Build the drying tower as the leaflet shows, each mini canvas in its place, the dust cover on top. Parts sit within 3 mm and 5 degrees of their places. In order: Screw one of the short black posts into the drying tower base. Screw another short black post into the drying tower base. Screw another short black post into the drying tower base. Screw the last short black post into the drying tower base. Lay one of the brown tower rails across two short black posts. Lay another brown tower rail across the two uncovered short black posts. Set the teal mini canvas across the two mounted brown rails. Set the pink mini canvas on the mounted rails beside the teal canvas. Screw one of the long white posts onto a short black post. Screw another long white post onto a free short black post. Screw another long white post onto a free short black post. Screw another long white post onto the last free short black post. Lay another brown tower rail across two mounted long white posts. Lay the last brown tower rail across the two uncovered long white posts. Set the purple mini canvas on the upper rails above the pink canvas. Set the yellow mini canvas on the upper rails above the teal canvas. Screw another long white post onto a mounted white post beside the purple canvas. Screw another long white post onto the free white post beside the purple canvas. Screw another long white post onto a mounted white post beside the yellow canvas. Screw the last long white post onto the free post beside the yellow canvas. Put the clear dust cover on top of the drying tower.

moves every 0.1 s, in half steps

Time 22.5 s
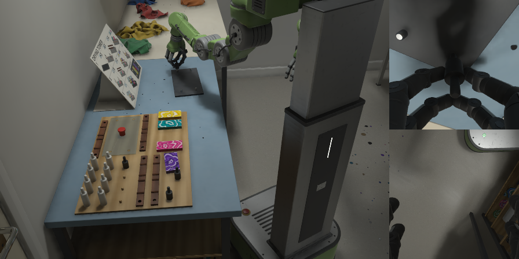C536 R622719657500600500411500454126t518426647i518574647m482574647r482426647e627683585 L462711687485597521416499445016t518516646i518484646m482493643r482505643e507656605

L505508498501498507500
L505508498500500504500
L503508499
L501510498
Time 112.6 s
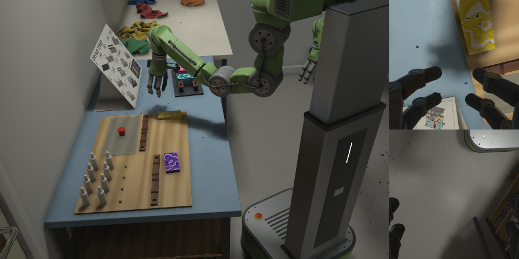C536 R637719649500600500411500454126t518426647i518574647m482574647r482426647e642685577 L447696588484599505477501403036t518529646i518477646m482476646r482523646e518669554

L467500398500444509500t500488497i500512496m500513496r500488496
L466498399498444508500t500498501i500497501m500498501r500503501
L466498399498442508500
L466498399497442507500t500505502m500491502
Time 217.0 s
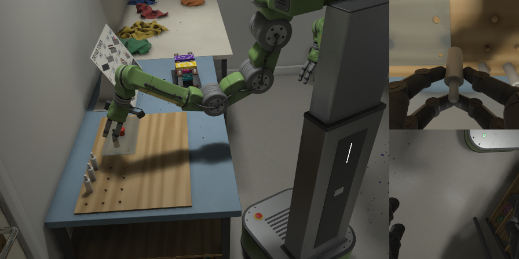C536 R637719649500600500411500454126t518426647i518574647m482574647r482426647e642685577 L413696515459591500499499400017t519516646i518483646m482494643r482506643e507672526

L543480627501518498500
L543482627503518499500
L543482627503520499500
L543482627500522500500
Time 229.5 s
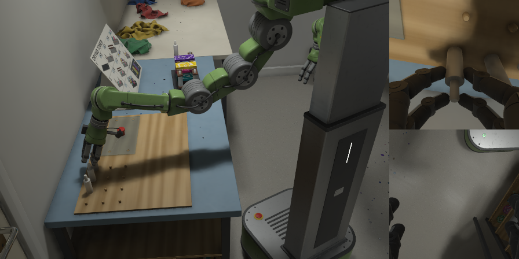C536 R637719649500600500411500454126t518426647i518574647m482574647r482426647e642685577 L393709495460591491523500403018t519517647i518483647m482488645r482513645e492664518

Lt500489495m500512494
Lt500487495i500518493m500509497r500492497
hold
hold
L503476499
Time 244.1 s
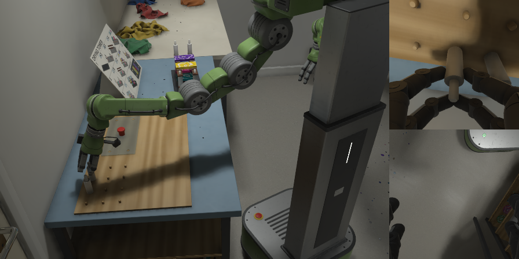C536 R637719649500600500411500454126t518426647i518574647m482574647r482426647e642685577 L393708480461592491523500403016t518516646i518484646m482494642r482506642e490660511

L513446524499502502500
L528448549500506500500
L542456583500512500500
L555468606500516500500
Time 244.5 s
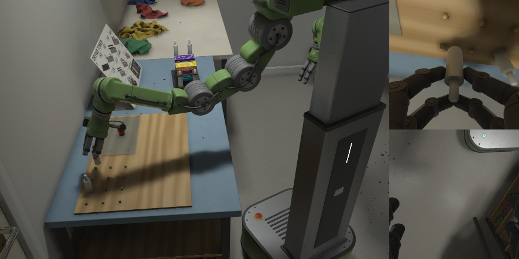C536 R637719649500600500411500454126t518426647i518574647m482574647r482426647e642685577 L398698489459591492519500402016t518516646i518484646m482494642r482506642e494663515

L562480621501520498500
L564480622501522498500
L564482622501524498500
L564484622501526498500
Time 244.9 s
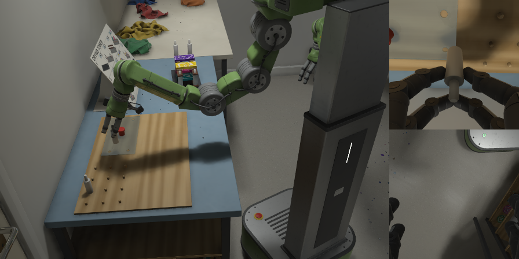C536 R637719649500600500411500454126t518426647i518574647m482574647r482426647e642685577 L412694517459591499502500400016t518516646i518484646m482494642r482506642e504672526

L564484622501528498500
L564482622501530498500
L563482623501532498500
L563482623501532498500
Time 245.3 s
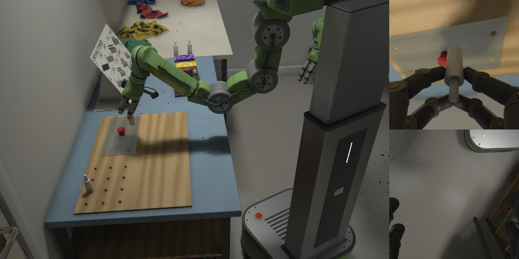C536 R637719649500600500411500454126t518426647i518574647m482574647r482426647e642685577 L424690543460591507481499402016t518516646i518484646m482494642r482506642e513675534

L562482621501532498500
L562482621501532498500
L564482622501532498500
L564482622503532499500
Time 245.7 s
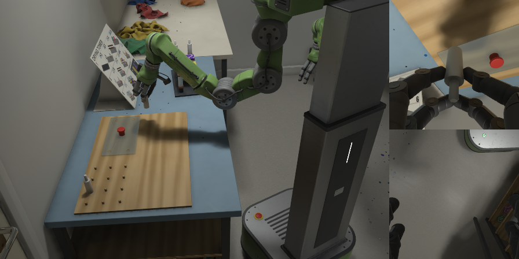C536 R637719649500600500411500454126t518426647i518574647m482574647r482426647e642685577 L437687568463591515460499408016t518516646i518484646m482494642r482506642e519676541

L564482622503530499500
L562482621500530500500
L562482621500528500500
L562482621501528498500
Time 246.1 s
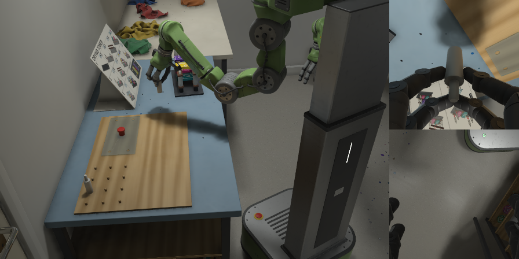C536 R637719649500600500411500454126t518426647i518574647m482574647r482426647e642685577 L450683593466592522443499418016t518516646i518484646m482494642r482506642e523675549

L562482621503526499500
L561482618503524499500
L560482615503520499500
L555484606500516500500
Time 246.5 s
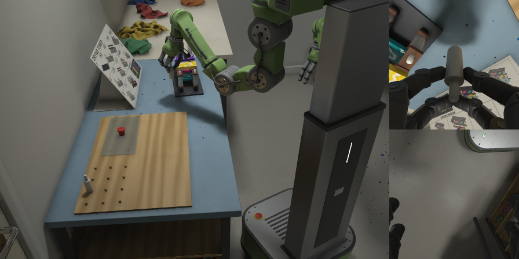C536 R637719649500600500411500454126t518426647i518574647m482574647r482426647e642685577 L462680618471592528430500428016t518516646i518484646m482494642r482506642e524672559

L544486583500512500500
L530490557503508499500
L517494528503504499500
hold
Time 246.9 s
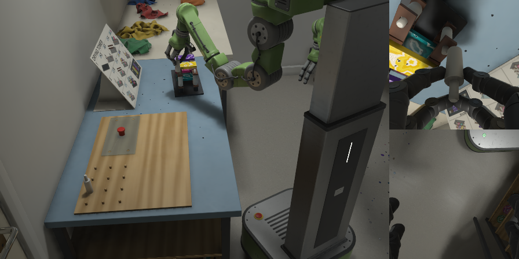C536 R637720649500600500411500454126t518426647i518574647m482574647r482426647e642685577 L467679628472592529427500431016t518516646i518484646m482494642r482506642e525670566

L501496498
hold
hold
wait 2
L500498496
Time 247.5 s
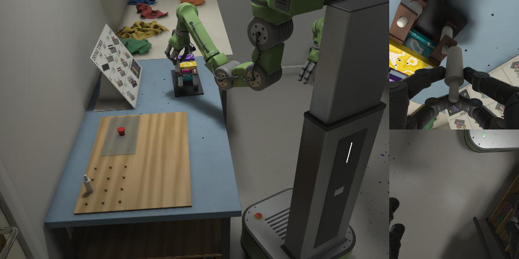C536 R637720649500600500411500454126t518426647i518574647m482574647r482426647e642685577 L467679629472592529427500432016t518516646i518484646m482494642r482506642e525670566

hold
hold
hold
L502500501
L503500504
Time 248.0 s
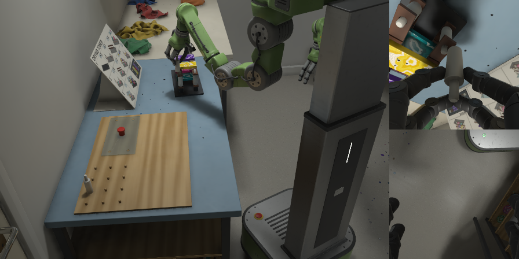C536 R637719649500600500411500454126t518426647i518574647m482574647r482426647e642685577 L467679628472592529427500432016t518516646i518484646m482494642r482506642e525670566

L506498505
L507498508
L507500508502500501500
L505502507
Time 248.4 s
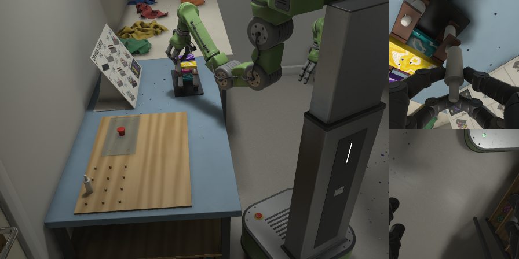C536 R637719649500600500411500454126t518426647i518574647m482574647r482426647e642685577 L468679630472591530427500432016t518516646i518484646m482494642r482506642e525670566

L505502507
L505502507502500501500
L505502507
L505504504
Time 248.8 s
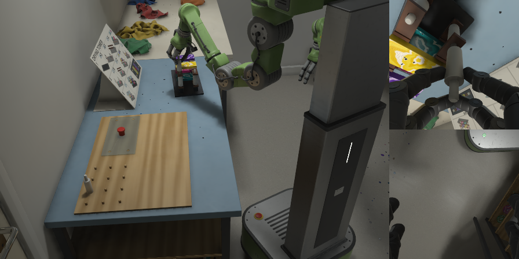C536 R637719649500600500411500454126t518426647i518574647m482574647r482426647e642685577 L469680632472591531427501431016t518516646i518484646m482494642r482506642e526671567

L504506502
L503510499
L501510498
L501510498
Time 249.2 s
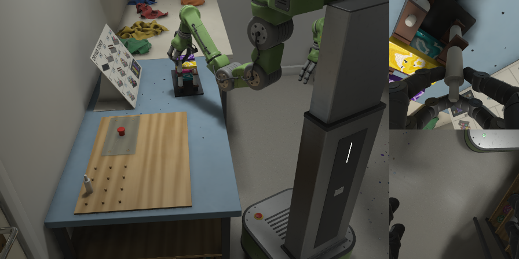C536 R637719649500600500411500454126t518426647i518574647m482574647r482426647e642685577 L469682632472591531427500431016t518516646i518484646m482494642r482506642e526672567

L501508498
L502510496
L502508496
Le509490486
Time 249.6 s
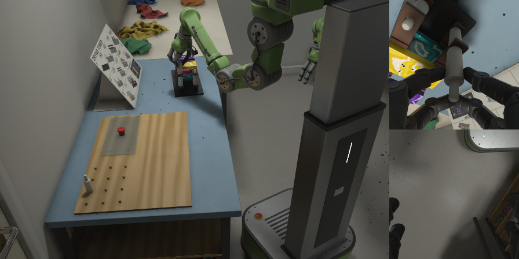C536 R637719649500600500411500454126t518426647i518574647m482574647r482426647e642685577 L469684632472591531427500432016t518516646i518484646m482494642r482506642e527673566

L501500498
Le508490493
hold
hold
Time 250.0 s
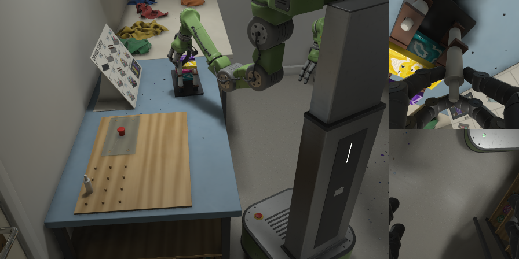C536 R637719649500600500411500454126t518426647i518574647m482574647r482426647e642685577 L469684632472591531427500431016t518516646i518484646m482494642r482506642e527672565

Lt500491497i500512496m500504499r500497499
L501496498t500497499i500504499m500501500r500499500
Lt500501500i500499500m500499500r500501500
L501492498t500501500i500499500m500499500r500501500
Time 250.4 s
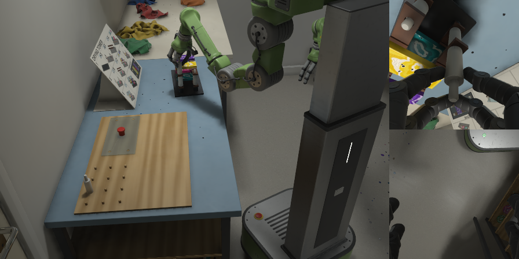C536 R637719649500600500411500454126t518426647i518574647m482574647r482426647e642685577 L469684632472591531427500432019t518517647i518482647m482493643r482507643e527672565

L501478498t500502500i500499500m500498500r500502500
L502458496t500502500i500498500m500497500r500502500
L496440485t500505500i500495500m500492501r500508501
L489432468500496500500t500507500i500493500m500486503r500514503
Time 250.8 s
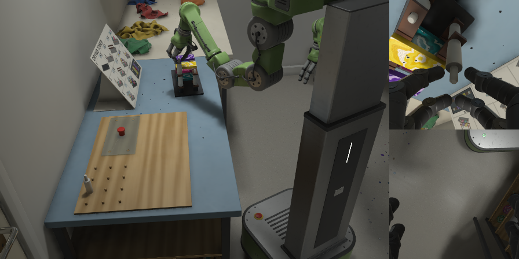C536 R637720649500600500411500454126t518426647i518574647m482574647r482426647e642685577 L469676631472591531427500432025t518520647i518480647m482489643r482510643e526668566

L472446433500490500500t500506500m500487503r500514503
L457468400500484500500m500490502r500510502
L450490378500478500500i500498500m500494501r500506501
L446506372500474500500
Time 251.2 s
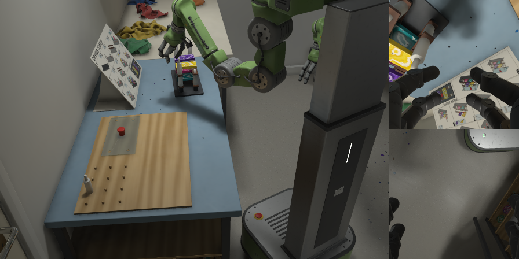C536 R637719649500600500411500454126t518426647i518574647m482574647r482426647e642685577 L461669614469591528434501424036t518526647i518474647m482476646r482524646e524664559

L445518369498470499500
L447522370497468501500r500501500
L447522370497466501500
L447524370497466501500
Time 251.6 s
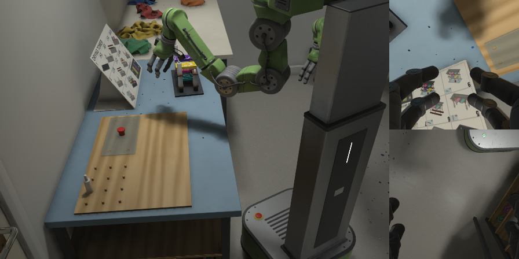C536 R637719649500600500411500454126t518426647i518574647m482574647r482426647e642685577 L450673587464591521452501412037t518526647i518474647m482474646r482526646e523668549

L446524372498464499500
L446524372498462499500
L445522369500460500500
L447522370499460502500
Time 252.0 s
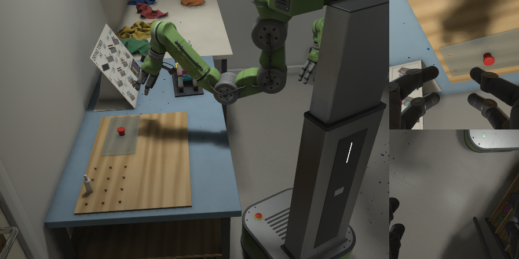C536 R637719649500600500411500454126t518426647i518574647m482574647r482426647e642685577 L438678561460591511477501403037t518526647i518473647m482474646r482526646e520671541

L446522372497460501500
L448522373497460501500
L446522372497462501500
L446522372499462502500
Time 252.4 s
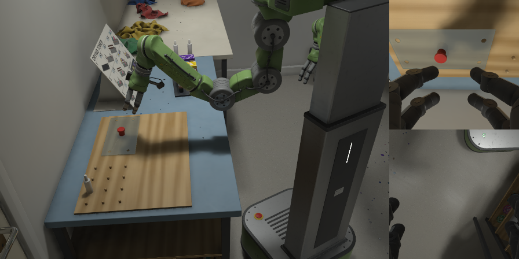C536 R637719649500600500411500454126t518426647i518574647m482574647r482426647e642685577 L427683534459591499504500400037t518526647i518473647m482474646r482526646e514672534

L446522372500462500500
L446522372500464500500
L446520372497466501500
L446520372497466501500
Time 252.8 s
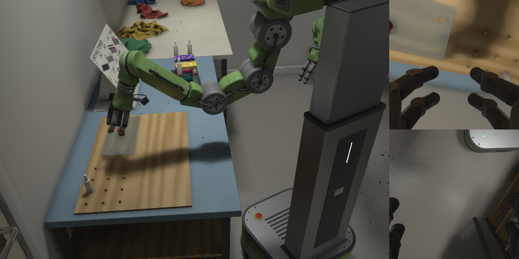C536 R637719649500600500411500454126t518426647i518574647m482574647r482426647e642685577 L415688508462592489529500404037t518526647i518473647m482474646r482526646e505670525

L448520373499468502500
L448520373499472502500
L449520376499476502500
L451518385498478504500
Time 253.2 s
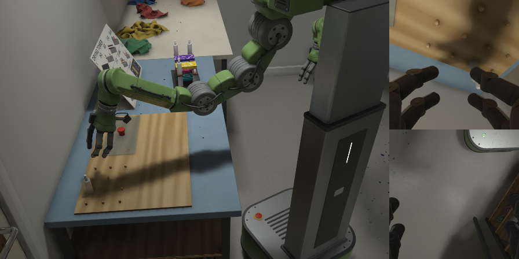C536 R637719649500600500411500454126t518426647i518574647m482574647r482426647e642685577 L404692481465592481548500412037t518526647i518473647m482474646r482526646e495663514

L462514408498484504500
L475508437498490504500
L487502467
hold
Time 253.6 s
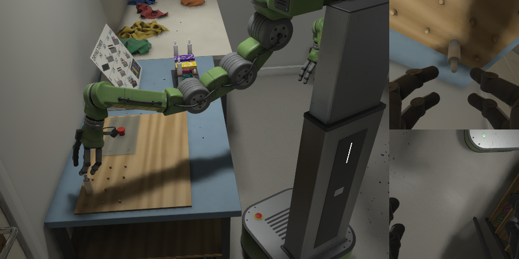C536 R637719649500600500411500454126t518426647i518574647m482574647r482426647e642685577 L398695467466591478555500416037t518526647i518473647m482474646r482526646e489656508

Le500486500
L503498504500500500500
L502498501
hold
